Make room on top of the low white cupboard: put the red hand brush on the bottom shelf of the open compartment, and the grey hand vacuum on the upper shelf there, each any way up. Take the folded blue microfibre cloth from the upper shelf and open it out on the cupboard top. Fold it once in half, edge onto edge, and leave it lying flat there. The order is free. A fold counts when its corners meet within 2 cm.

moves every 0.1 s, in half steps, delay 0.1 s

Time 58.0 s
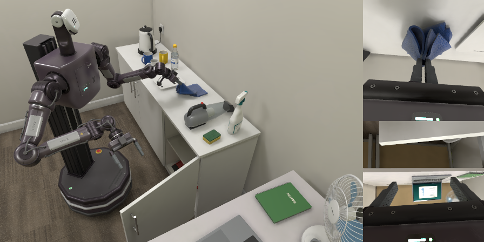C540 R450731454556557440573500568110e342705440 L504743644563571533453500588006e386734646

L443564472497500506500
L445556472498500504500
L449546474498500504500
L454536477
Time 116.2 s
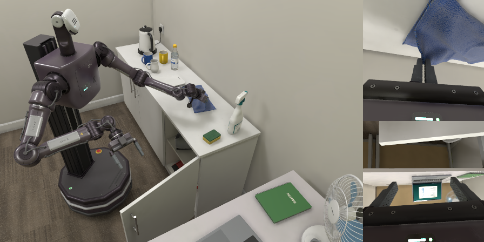C540 R450731454556558440573500568110e342705440 L552750609555568549434500575004e441713616

L539530492500508498500
L527522493500506498500
L512510497
hold
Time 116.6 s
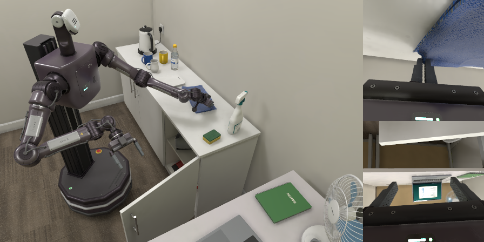C540 R450731454556558440573500568110e342705440 L562757607558567546438499578004e445707607

hold
hold
L498498502500502500500
hold
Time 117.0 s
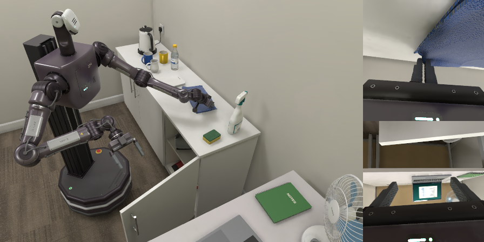C540 R450731454556557440573500568110e342705440 L562757607559567546439500579004e445707607

hold
L496498502500500500530
hold
hold
hold
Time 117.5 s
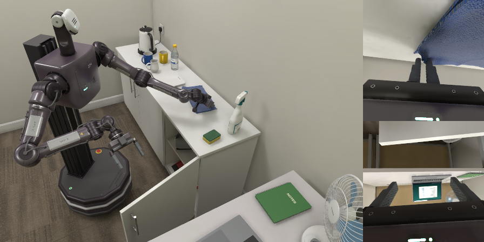C540 R450731454556557440573500568110e342705440 L562757607558567546439499579024e445707607

hold
hold
L496486500
L492466499
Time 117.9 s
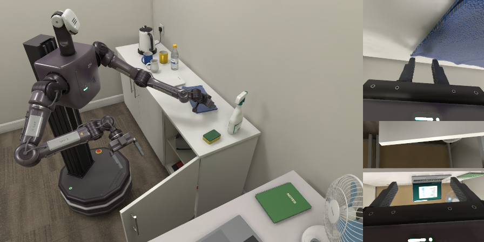C540 R450731454556558440573500568110e342705440 L562756607559567546439500579034e445707607

L488454499
L488452499
L490462497
L496480500
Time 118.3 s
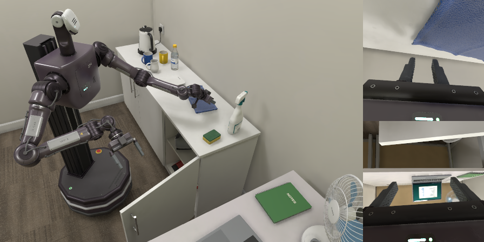C540 R450731454556557440573500568110e342705440 L560747606559567546439500579034e444709611

hold
hold
hold
L496498502
L495498506
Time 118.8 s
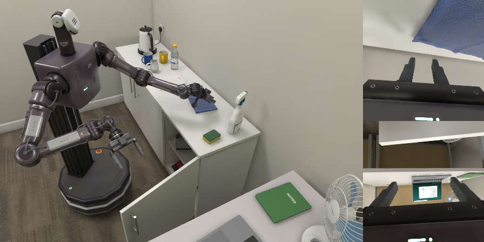C540 R450731454556558440573500568110e342705440 L560746606559567546439499579034e444708611

L493500523500504500500
L491502545498508500500
L486504569498512500500
L485502585500514500500
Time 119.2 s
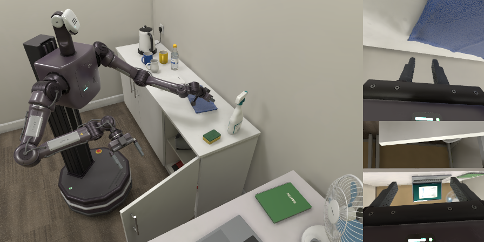C540 R450731454556558440573500568110e342705440 L559747612560567543442500582034e440714619

L484502593500516498500
L482504593500516498500
L482504593500516500500
L482504591500516500500
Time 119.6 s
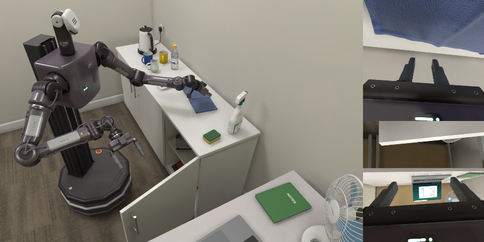C540 R450731455556557440573500568110e342705440 L556748630565567536451500587034e432720628

L482508589500516500500
L482512589500516500500
L482514589500516500500
L482516589500514500500
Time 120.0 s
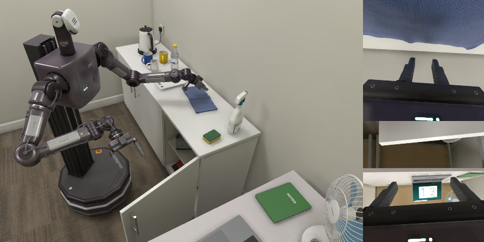C540 R450731455556557440573500568110e342705440 L552750653569567527464500593034e423725636

L482518589500514500500
L483518585500516500500
L484516569500512500500e499486530
L489512549498508500500
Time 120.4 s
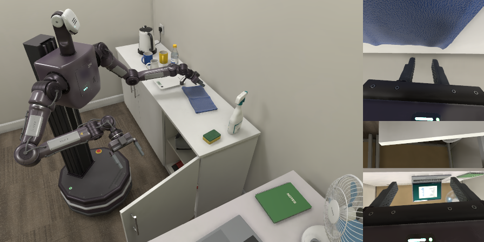C540 R450731455556557440573500568110e342705440 L549754670572567520474500596034e422724640

L493504527
L497498508500502498500
hold
hold
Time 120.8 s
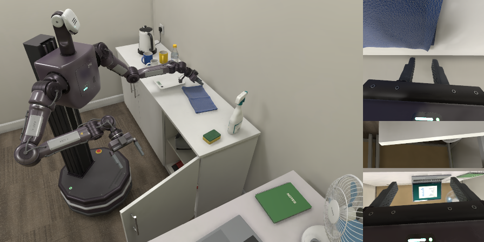C540 R450731455556557440573500568110e342705440 L548756677573567516478501598034e422722643

hold
hold
L498510500
L500524502
L502530502
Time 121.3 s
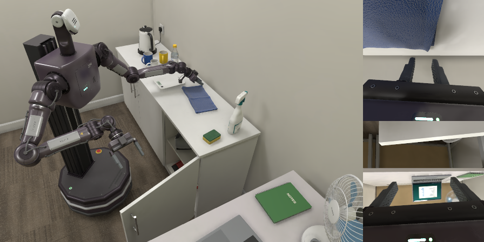C540 R450731455556557440573500568110e342705440 L548757677573567516478501597034e422722643

L500528500500500500486
L501516492
L502502484500500500474
L502500478
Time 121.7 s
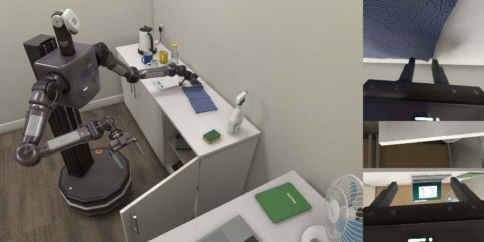C540 R450731455556557440573500568110e342705440 L549763677573567516478501597034e422722643

L502500480
L499498490
hold
L498500500
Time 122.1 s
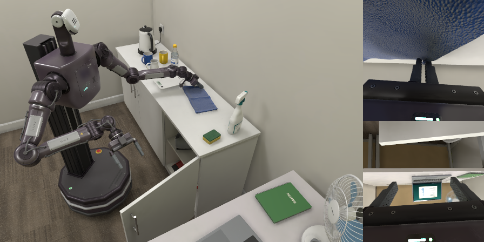C540 R450731454556557440573500568110e342705440 L549763673573567516478501598007e422723641

L498500500500500500495
hold
L498498500
L496486500
